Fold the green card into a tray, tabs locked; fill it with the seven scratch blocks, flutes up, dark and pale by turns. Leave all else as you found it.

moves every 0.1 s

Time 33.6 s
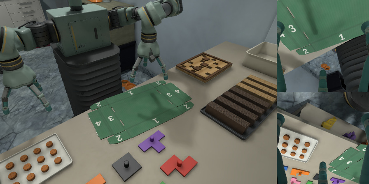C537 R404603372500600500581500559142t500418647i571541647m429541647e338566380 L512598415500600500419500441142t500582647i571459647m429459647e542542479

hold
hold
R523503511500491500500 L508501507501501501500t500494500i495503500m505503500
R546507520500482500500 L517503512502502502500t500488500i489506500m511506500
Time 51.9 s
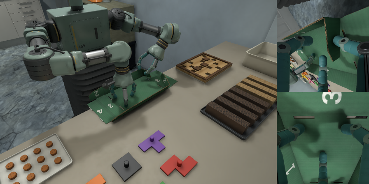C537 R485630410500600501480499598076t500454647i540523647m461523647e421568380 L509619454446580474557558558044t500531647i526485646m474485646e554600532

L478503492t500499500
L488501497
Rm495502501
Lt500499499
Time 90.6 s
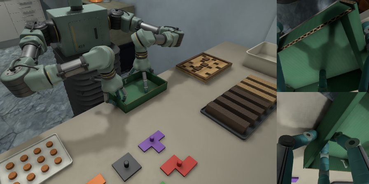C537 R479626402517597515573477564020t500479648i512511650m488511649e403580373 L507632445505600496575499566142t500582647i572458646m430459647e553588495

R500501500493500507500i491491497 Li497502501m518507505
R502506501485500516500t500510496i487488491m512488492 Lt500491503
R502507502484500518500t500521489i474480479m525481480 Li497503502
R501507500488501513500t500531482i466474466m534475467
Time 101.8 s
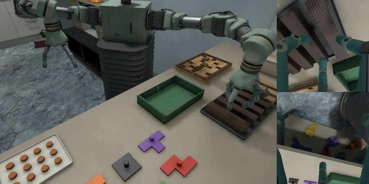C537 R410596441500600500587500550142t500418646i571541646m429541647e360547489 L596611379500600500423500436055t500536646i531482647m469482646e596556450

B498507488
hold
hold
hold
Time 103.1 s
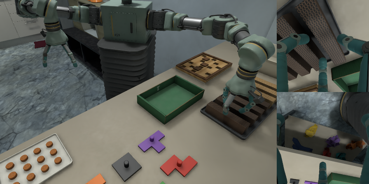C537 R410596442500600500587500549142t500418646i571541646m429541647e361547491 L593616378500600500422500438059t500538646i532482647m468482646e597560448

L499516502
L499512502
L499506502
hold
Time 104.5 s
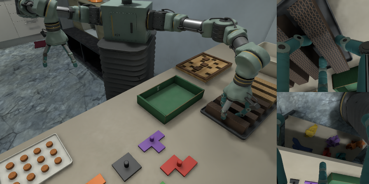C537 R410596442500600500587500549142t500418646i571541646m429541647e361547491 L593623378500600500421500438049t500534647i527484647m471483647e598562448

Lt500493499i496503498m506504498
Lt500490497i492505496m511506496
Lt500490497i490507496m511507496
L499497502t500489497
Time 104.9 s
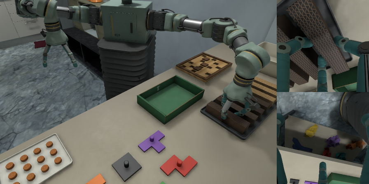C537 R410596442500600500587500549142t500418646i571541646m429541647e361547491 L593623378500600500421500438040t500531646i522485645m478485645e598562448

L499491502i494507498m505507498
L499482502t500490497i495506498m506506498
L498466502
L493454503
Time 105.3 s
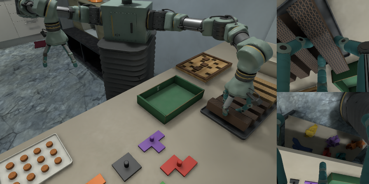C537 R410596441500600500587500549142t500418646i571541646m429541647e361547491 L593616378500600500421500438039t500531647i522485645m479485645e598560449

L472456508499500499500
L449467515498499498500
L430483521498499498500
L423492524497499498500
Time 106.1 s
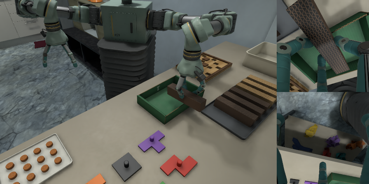C537 R410596442500600500587500549142t500418646i571541646m429541647e361547491 L547605391505600494423501437039t500531647i521485645m479485645e594554447

L423499523498499499500
L430499521498499499500
L452499515
L476498508
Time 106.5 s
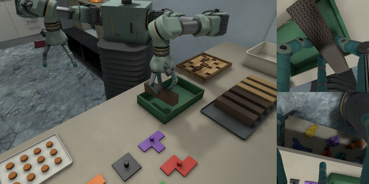C537 R410597442500600500587500549142t500418646i571541646m429541647e361547491 L525605397507599492423501436039t500531647i521485645m479485645e582553438

hold
hold
hold
Li496507498m503508498
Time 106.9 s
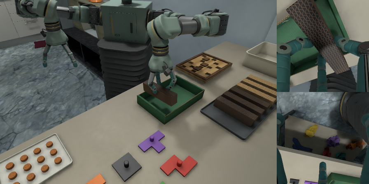C537 R410596442500600500587500549142t500418646i571541646m429541647e361547491 L525605398507599493423500436039t500531647i521485645m479485645e581553438

hold
L501499500
Li495505498m505505498
hold
hold
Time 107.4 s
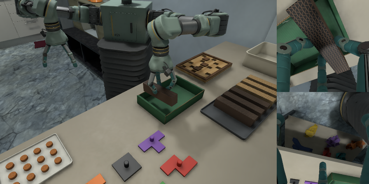C537 R410596442500600500587500549142t500418646i571541646m429541647e361547491 L525606397507600493423500436039t500531647i521485645m479485645e582553438

hold
L500509500499500500500
L500519500499501499500
L498520504
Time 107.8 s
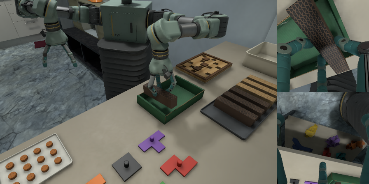C537 R410596442500600500587500549142t500418646i571541646m429541647e361547491 L525609397507599492423500436039t500531647i520485645m479485645e582554438

L495511507500501500500
L495505506502500502500
L499507502504500504500i496507498m504506498
L503515499506500505500
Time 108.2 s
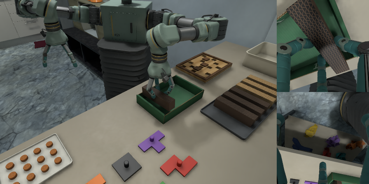C537 R410596442500600500587500549142t500418646i571541646m429541647e361547491 L524613398505600495423500436038t500531647i520485645m480485645e582557437

L504523497506500506500
L504526496i496505498m505506498
L504523496
L503514498
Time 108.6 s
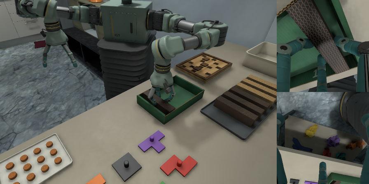C537 R410596441500600500587500549142t500418646i571541646m429541647e361547491 L525622397500600500423500437038t500531647i520485645m480485645e583563437

hold
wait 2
Lt500491497i497505498m503505498
L500498502t500497499i503502500m497502500
L500496502t500502500i509498501m491498501
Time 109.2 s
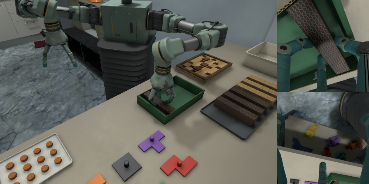C537 R410596442500600500587500549142t500418646i571541646m429541647e361547491 L526623397500600499423500436040t500532647i521484645m479485645e584564437

L500491502t500504500i510497502m489497502
L500476501t500504500i510497502m489497502
L504464502t500503500
L526465508t500501500i502500500m498499500
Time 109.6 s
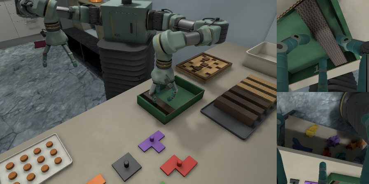C537 R410596442500600500587500549142t500418646i571541646m429541647e361547491 L526615397500600499423500437057t500536647i532482647m468482647e584560438

L551477515
L572490520
L579496522m501500500
L580499522
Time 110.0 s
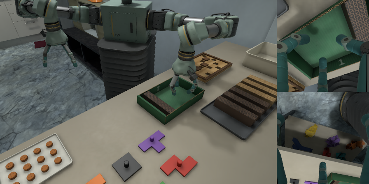C537 R410596442500600500587500549142t500418646i571541646m429541647e361547491 L547611402500600499423499436056t500536647i531482647m468482647e599558450

L578499521
L577499521501501499500
L577498521
L578498522
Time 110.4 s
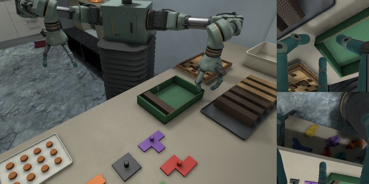C537 R410596442500600500587500549142t500418646i571541646m429541647e361547491 L575611409500600500422500437056t500536647i531482647m469482647e613562468

L578498522
L578498522
L577498521
L577498521500501500500
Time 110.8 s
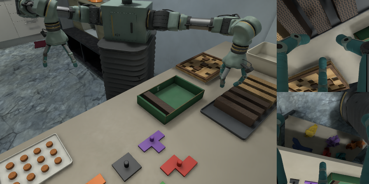C537 R410596442500600500587500549142t500418646i571541646m429541647e361547491 L603611416500600500422500437056t500536647i531482647m469482647e621568483

L577498521
L578498521
L577498521
L577498521
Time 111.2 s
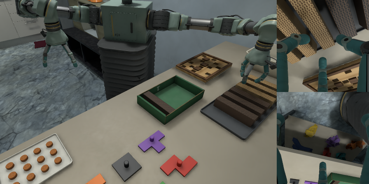C537 R410596442500600500587500549142t500418646i571541646m429541647e361547491 L631611423499600500422499437056t500536647i531482647m469482647e624571490

L576498521500501498500
L573498520
L567498518
L546498513500501499500
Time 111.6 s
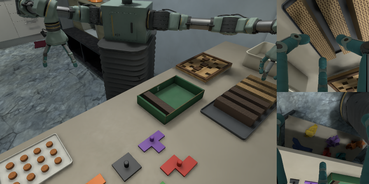C537 R410596442500600500587500549142t500418646i571541646m429541647e361547491 L660611430499600500422499438056t500536647i531482647m469482647e623570489

L523497506
hold
hold
hold
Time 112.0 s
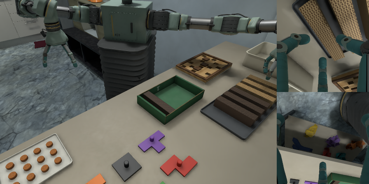C537 R410596442500600500587500549142t500418646i571541646m429541647e360547491 L663611431500600500421500438056t500536647i531482647m469482647e622568486

L499498501
hold
hold
L499498502
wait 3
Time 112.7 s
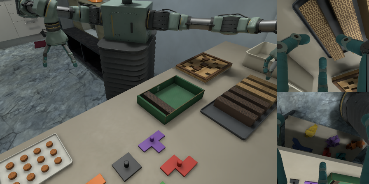C537 R410596442500600500587500549142t500418646i571541646m429541647e361547491 L663611431500600500421500438056t500536647i531482647m469482647e623569486

L498509502t500502500i502499500m498499500
L497520503
L497526504
L498522503
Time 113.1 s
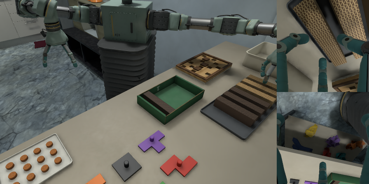C537 R410596442500600500587500549142t500418646i571541646m429541647e361547491 L663618432500600500421500438060t500538647i533481647m467481647e623570489

L499516502
L499512501
hold
L499502502
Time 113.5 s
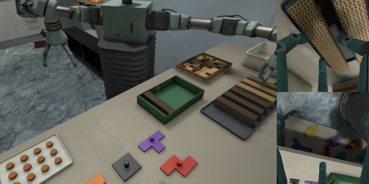C537 R410596442500600500587500549142t500418646i571541646m429541647e361547491 L663623432500600500421500438060t500538647i533481647m467481647e624571490

hold
hold
L499498501
Lt500496500i496502500m504503500
Lt500490500i495502500
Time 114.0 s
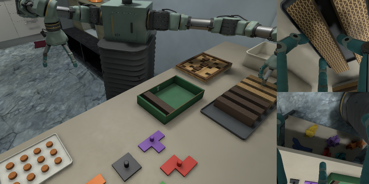C537 R410596442500600500587500549142t500418646i571541646m429541647e361547491 L663623432500600500421500438059t500538647i533481647m468481647e624571491

Lt500495500i495502500m505503500
Lt500495500i495503500m505503500
Lt500501500i495503500m501500500
Lt500498499i499501499m501501499
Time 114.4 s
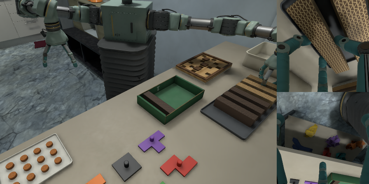C537 R410596442500600500587500549142t500418646i571541646m429541647e361547491 L663623432500600500421500438048t500532647i527483647m472483647e624571490

Lt500494498i496503498m505504498
Lt500491497i492506496m510506496
L499497501t500490497i489507496m511507496
L499491501i491507497m508506497
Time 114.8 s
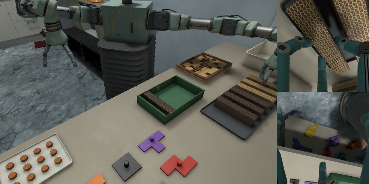C537 R410596442500600500587500549142t500418646i571541646m429541647e361547491 L663623432500600500421500438040t500531646i522485645m478485645e624571490

L499482501t500489497i494506498m504506498
L498466501i497506499m503506499
L493454500t500490497i495506498m505506498
L473456496
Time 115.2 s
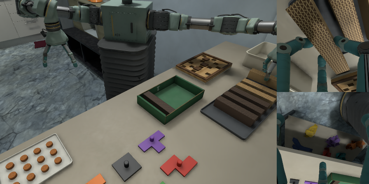C537 R410596442500600500587500549142t500418646i571541646m429541647e361547491 L662611432500600500421500438040t500531646i521485645m478485645e623569489

L450467491500499499500
L431482487499499499500
L422491485499499499500
L419498485499499499500
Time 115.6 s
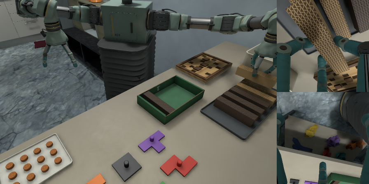C537 R410596442500600500587500549142t500418646i571541646m429541647e361547491 L642605428502600498422500438040t500531646i521485645m478485645e624570493

L418500485499499499500
L417500484
L417499484498500500500
L417499484498500500500
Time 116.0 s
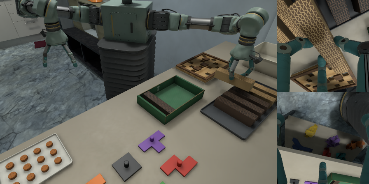C537 R410596442500600500587500549142t500418646i571541646m429541647e361547491 L610605421504600497422501437040t500531646i521485645m478485645e623569489

L418499485
L417499485499499500500
L418498484499499500500
L418498484498499499500e474487450
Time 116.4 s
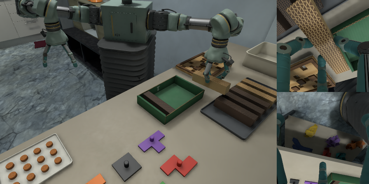C537 R410596442500600500587500549142t500418646i571541646m429541647e361547491 L581605415505600495423501436040t500531646i521485645m478485645e618567476

L419498484
L419498485498500499500
L419499485498499500500
L421499485498499499500
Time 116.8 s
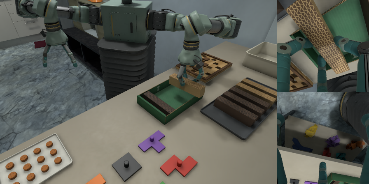C537 R410596442500600500587500549142t500418646i571541646m429541647e361547491 L556605410507600494423501436040t500531646i521485645m478485645e606562457

L426499486
L449498491
L474498496
hold
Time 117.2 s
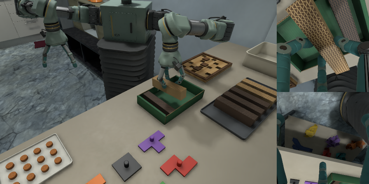C537 R410597441500600500587500549142t500418646i571541646m429541647e361547491 L535605406508599493424501435040t500531646i521485645m478485645e592561444

L501498502499500501500
hold
L500499501
L500500500
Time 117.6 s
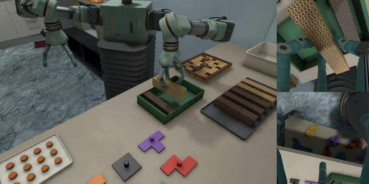C537 R410596442500600500587500549142t500418646i571541646m429541647e361547491 L536605407507599492424500436040t500531646i521485645m478485645e592561444

L500509498
L501519498
L499520501
L496512505
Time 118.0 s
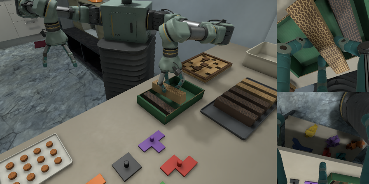C537 R410596442500600500587500549142t500418646i571541646m429541647e361547491 L536611406507599492424500435040t500531646i521485645m478485645e593564444

L495506506501499502500
L498507503503499504500
L502515499506500505500
L504522496506500505500
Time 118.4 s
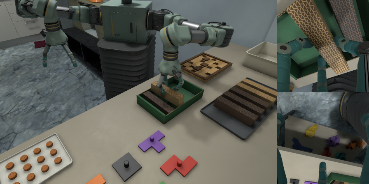C537 R410596442500600500587500549142t500418646i571541646m429541647e361547491 L535615407503600497424500435039t500531646i521485645m479485645e593567444

L504525496504500504500
L504523497502500502500
L503515498
hold
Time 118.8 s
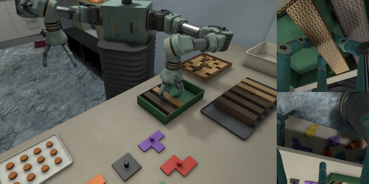C537 R410596442500600500587500549142t500418646i571541646m429541647e361547491 L536623405500600500424500435039t500531646i521485645m479485645e594572445

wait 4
L500499501
hold
hold
Lt500495499i497503499m503503499
L501498501t500499500i500501500m500501500
L501497501t500501500i501499500m499499500
L500492502t500503500i503499500m497499500
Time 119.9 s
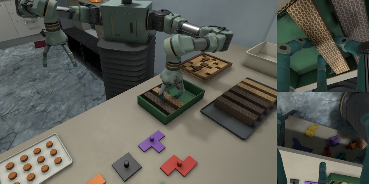C537 R410596442500600500587500549142t500418646i571541646m429541647e361547491 L537623405500600500424500435042t500533647i522484645m478484645e594572445

L500477502t500503500i504498500m496498500
L504463500t500503500
L526464494i504498500m496498500
L552476488i505499501m496499501
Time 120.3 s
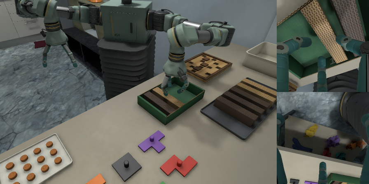C537 R410596442500600500587500549142t500418646i571541646m429541647e361547491 L541613404500600499424500435050t500536647i526482645m474482645e595567446

L573490484501501500500i505500501m496500501
L580496482m496500501
L581498481500502500500
L581498481i502500500
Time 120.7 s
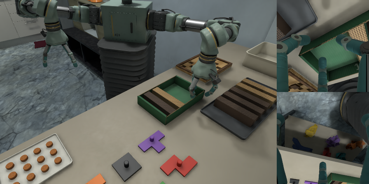C537 R410596442500600500587500549142t500418646i571541646m429541647e361547491 L569611397499600500423500436055t500536647i530482646m470482646e605565455

L580498481
L579498482499501499500
L577498482500502499500
L570498484
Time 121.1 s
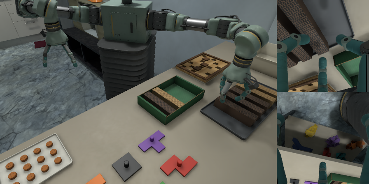C537 R410596442500600500587500549142t500418646i571541646m429541647e361547491 L597611390499600500422500437056t500536647i531482646m469482646e608564459

L547498489
L522498496
hold
hold
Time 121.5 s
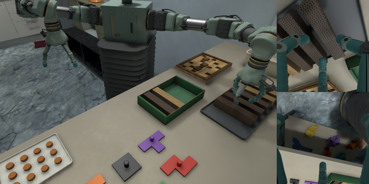C537 R410596442500600500587500549142t500418646i571541646m429541647e360547491 L606611387500600501422500438056t500536647i531482646m469482646e606563457

L498498501
L498500501t500502499i502499500m497499500
L497510500
L497520500499499500500t500502500
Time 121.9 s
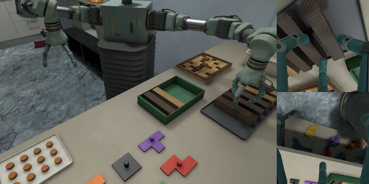C537 R410596442500600500587500549142t500418646i571541646m429541647e361547491 L606612387500600500422500438059t500538646i532481646m468481646e606563457

L497524501m499500500
L498522501
L499516502
L500512501
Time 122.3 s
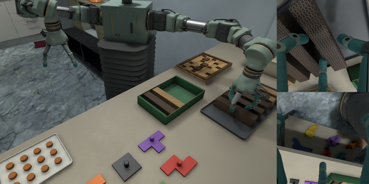C537 R410596442500600500587500549142t500418646i571541646m429541647e361547491 L605621387500600500422500437060t500539647i533481646m467481646e607567458

L499506501
L499502501
hold
hold
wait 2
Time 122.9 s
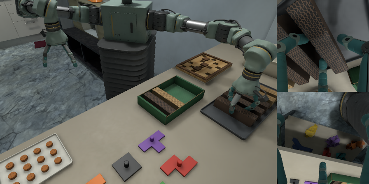C537 R410596442500600500587500549142t500418646i571541646m429541647e361547491 L605623387500600500422500437060t500539647i533481646m467481646e607568458

hold
L499497502
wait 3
Lt500496500i497502500m503502500
Lt500492500i494504500m506503500
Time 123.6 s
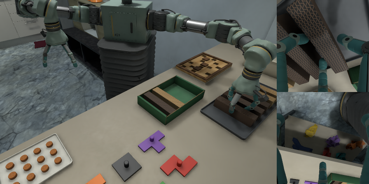C537 R410596442500600500587500549142t500418646i571541646m429541647e361547491 L605622387500600500422500437059t500538647i533481646m467481646e607568458

Lt500496499i495503499m505503499
Lt500498500i498501500m502501500
Li496502500m504502500
Lt500500501
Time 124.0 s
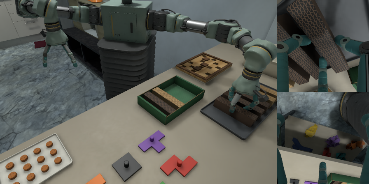C537 R410596442500600500587500549142t500418646i571541646m429541647e361547491 L605623387500600500422500437050t500534647i528484646m471483646e607568458

hold
Lt500498500i499501500m501501500
Lt500494498i496503498m504503498
Lt500490497i491505497m508505497
L499497501i490506496m510506496
